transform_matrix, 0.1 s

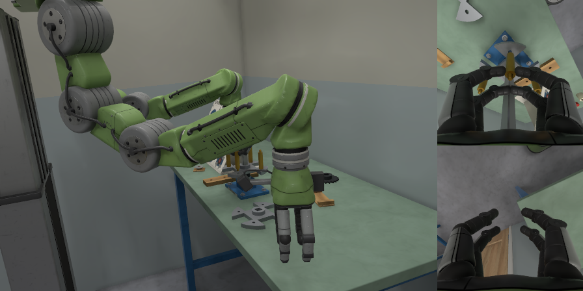R 382 -540 150, 0 0 -100, 41 91 0, 38, tips 18 -27 146, 18 27 147, -18 27 147, -18 -27 147. L 531 57 152, 14 14 -98, -70 71 0, 11, tips 19 13 130, 18 -14 130, -18 -5 130, -18 7 131. Base. Camera 94 -1032 485, 31 92 -25, 94 -34 -8
right matrix: -0.913 0.408 0.000 0.382 0.408 0.913 0.002 -0.540 0.001 0.002 -1.000 0.150; gripper: 0.038; thumb: 0.018 -0.027 0.146; index: 0.018 0.027 0.147; middle: -0.018 0.027 0.147; ring: -0.018 -0.027 0.147
left matrix: -0.696 -0.704 0.143 0.531 -0.689 0.710 0.143 0.057 -0.202 0.001 -0.979 0.152; gripper: 0.011; thumb: 0.019 0.013 0.130; index: 0.018 -0.014 0.130; middle: -0.018 -0.005 0.130; ring: -0.018 0.007 0.131
base: 0.000 0.000 0.000

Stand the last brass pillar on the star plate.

right matrix: -0.913 0.408 0.001 0.382 0.408 0.913 0.002 -0.540 0.000 0.002 -1.000 0.150; thumb: 0.018 -0.027 0.147; middle: -0.018 0.026 0.147
left matrix: -0.695 -0.706 0.140 0.530 -0.691 0.708 0.142 0.057 -0.199 0.002 -0.980 0.147; gripper: 0.000; thumb: 0.019 0.008 0.127; index: 0.018 -0.005 0.126; middle: -0.018 0.004 0.125; ring: -0.018 -0.002 0.126
